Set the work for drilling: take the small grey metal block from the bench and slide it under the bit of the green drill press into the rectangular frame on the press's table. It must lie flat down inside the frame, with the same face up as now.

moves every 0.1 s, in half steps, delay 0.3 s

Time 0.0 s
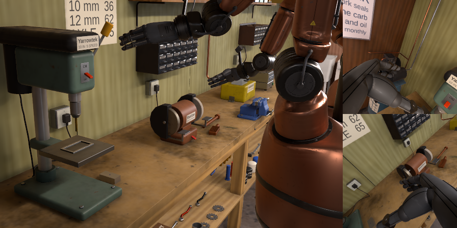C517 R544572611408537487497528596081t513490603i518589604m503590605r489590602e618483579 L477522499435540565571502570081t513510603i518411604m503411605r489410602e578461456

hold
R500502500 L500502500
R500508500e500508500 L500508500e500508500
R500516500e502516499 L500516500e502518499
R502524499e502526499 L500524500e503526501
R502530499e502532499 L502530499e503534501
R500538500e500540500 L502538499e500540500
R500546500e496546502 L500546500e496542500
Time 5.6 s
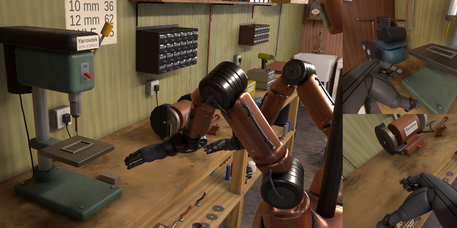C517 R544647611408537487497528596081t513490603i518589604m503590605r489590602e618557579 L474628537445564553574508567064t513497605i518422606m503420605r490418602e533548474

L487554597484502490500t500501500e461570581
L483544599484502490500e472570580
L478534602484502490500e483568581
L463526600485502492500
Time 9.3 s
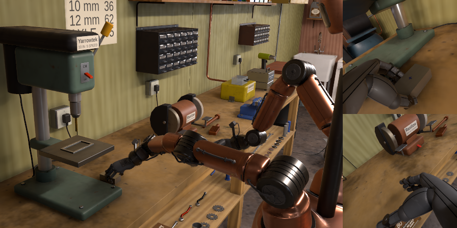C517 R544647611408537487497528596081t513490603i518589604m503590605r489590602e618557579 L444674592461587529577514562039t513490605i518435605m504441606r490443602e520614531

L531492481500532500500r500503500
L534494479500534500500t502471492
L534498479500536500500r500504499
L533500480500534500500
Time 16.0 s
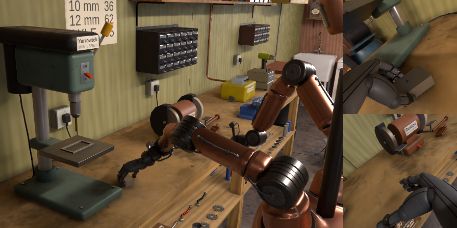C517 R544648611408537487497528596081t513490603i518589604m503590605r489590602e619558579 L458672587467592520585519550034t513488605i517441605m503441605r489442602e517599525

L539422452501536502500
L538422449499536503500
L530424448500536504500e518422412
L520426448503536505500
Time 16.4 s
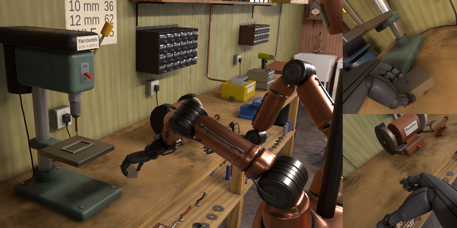C517 R544648611408537487497528596081t513490603i518589604m503590605r489590602e619558579 L464658581471592527593520531034t512488604i517441605m503441605r489441602e515581512

L508426447503534505500
L499426447503534507500
L487426446504534509500
L478426444504536509500
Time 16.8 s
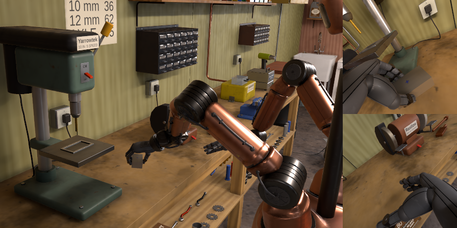C517 R544647611408537487497528596081t513490603i518589604m503590605r489590602e619558579 L470642570476590535597524505034t512488604i517441605m503441605r489441602e519563493

L464430444503536507500
L453434443503534505500
L435446447499530503500
L419458452497524499500
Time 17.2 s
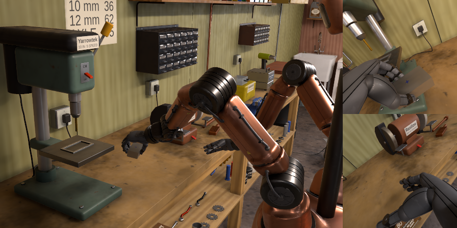C517 R544647611408537487497528596081t513490603i518589604m503590605r489590602e619558579 L468626559480588543593530480034t512488604i517441605m503441605r489441602e529551476

L406476461495518494500
L400492468493514490500
L399498480493510490500
L397502483493506490500
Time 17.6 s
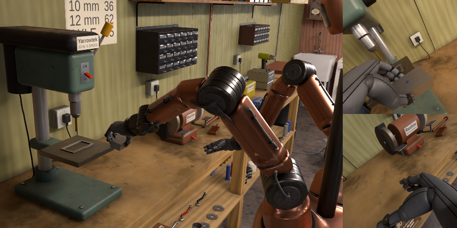C517 R544647611408537487497528596081t513490603i518589604m503590605r489590602e619558579 L455615547489588546586532460034t512488604i517441605m503441605r489441602e531550467

L408502489494506492500
L421500493495506494500
L441498497496506497500
L459496502
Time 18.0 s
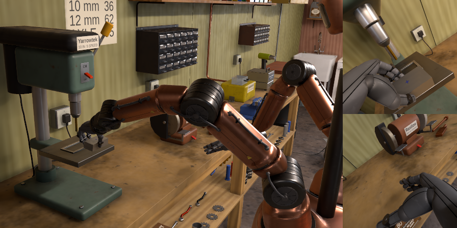C517 R544647611408537487497528596081t513490603i518589604m503590605r489590602e619558579 L433614541499591541584523451034t512488604i517441605m503441605r489441602e519560474

L477494502500502500500
hold
L500496500501500502500
L502496499t502470492
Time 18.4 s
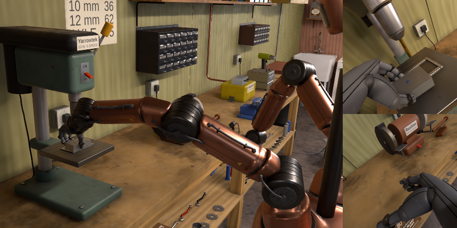C517 R544648611408537487497528596081t513490603i518589604m503590605r489590602e619558579 L420615540504592538583518447034t512488604i517441605m503441605r489441602e509575482

hold
hold
hold
hold
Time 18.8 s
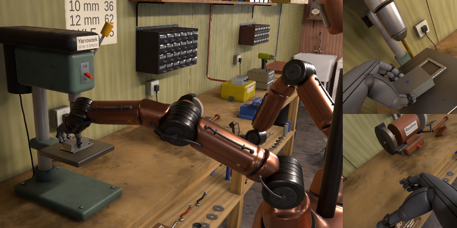C517 R544647611408537487497528596081t513490603i518589604m503590605r489590602e619558579 L419615541504592538582518447034t512488604i517441605m503441605r489441602e508576483

hold
L502496499
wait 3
L498500514
L496500529499498498500
L493504541499496498500
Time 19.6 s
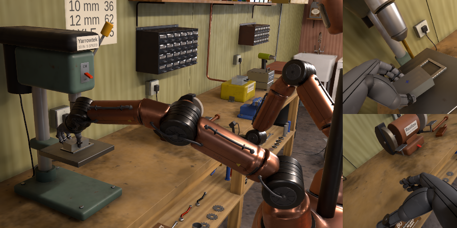C517 R544647611408537487497528596081t513490603i518589604m503590605r489590602e619558579 L419615541504592538583518447034t513488604i517441605m503441605r489442602e508576483

L491502546497496499500
L492504544497496499500
L496508538
L499514521
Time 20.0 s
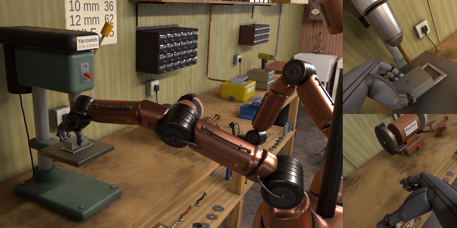C517 R544647611408537487497528596081t513490603i518589604m503590605r489590602e619558579 L418616547504592538584517448034t513488604i517441605m503441605r489442602e507579488

L500518504
L501514497
L499508498
L500504500
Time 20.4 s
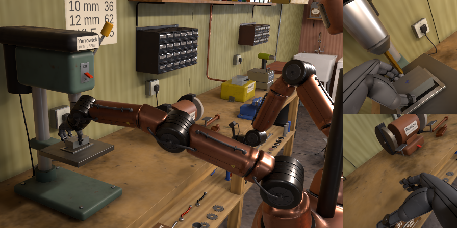C517 R544648611408537487497528596081t513490603i518589604m503590605r489590602e619558579 L416619554504593537585516449034t513488604i517441605m503441605r489442602e506587495

hold
hold
L502498499t500477495i500511497m500507498r501504499
Lt500492499i500504499m500502499r500501500
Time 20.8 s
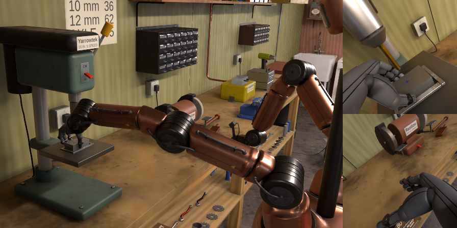C517 R544648611408537487497528596081t513490603i518589604m503590605r489590602e619558579 L416621554504593537584516449034t513488604i517441605m503441605r489442602e505587495

Lt500501500i500499500m500499500r500499500
Lt500503500i500497500m500497500r500497500
Lt500505500i500495500m500495500r500495500
Lt500509500i500486500m500488500r500485499
Lt500507500i500488500m500488500r500489500
Lt500502500i500492500m500492500r500491500
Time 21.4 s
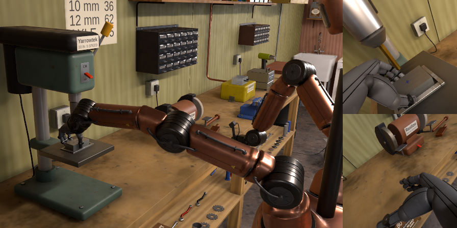C517 R544647611408537487497528596081t513490603i518589604m503590605r489590602e619558579 L416621554504593537584516449038t513490605i518439605m503440605r489440603e505586495

Lt500498500
L499492494501498502500t500497500
L500482487502498504500i500501500
L500472473504500505500
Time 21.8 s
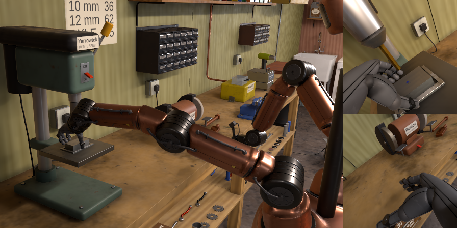C517 R544647611408537487497528596081t513490603i518589604m503590605r489590602e619558579 L416621554504593537584517449058t513498605i518427606m503428605r489428602e505586495

L502468459505502506500t500499500
L505466440503500507500
L509464427503500505500
L512468423503500505500
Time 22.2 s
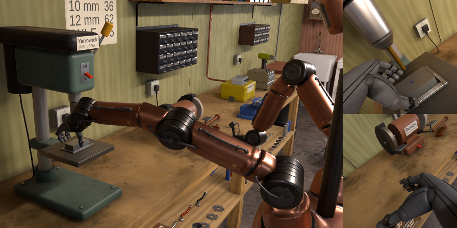C517 R544647611408537487497528596081t513490603i518589604m503590605r489590602e619558579 L416617551502592539584519450055t513495605i518427606m503428605r489427603e506582491

L511474426504500505500
L510480438504500503500
L508484452501500502500
L503490474
